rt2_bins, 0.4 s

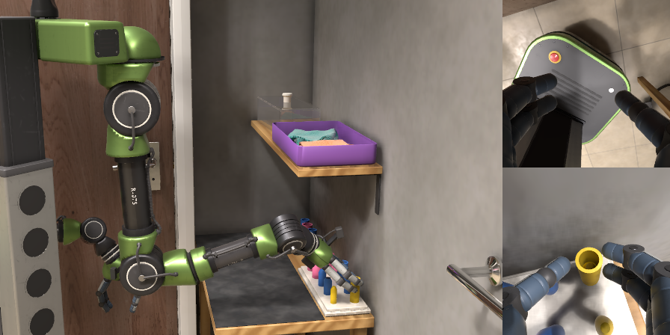R 480 -560 814, 44 -62 -65, -80 -60 3, 30, tips 0 -24 146, 12 23 146, -12 23 147. L 258 60 645, 0 0 -100, 45 -89 0, 56, tips 0 37 145, 12 -36 147, -12 -36 146. Base. Camera -873 -1267 1480, 77 59 -24, 61 -80 0

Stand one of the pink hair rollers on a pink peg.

0 127 128 144 128 128 128 194 128 128 128 128 128 128 128 128 128 128 128 128 128 128 128 143 128 128 128 128 128 128 128 128 128 128 128 128
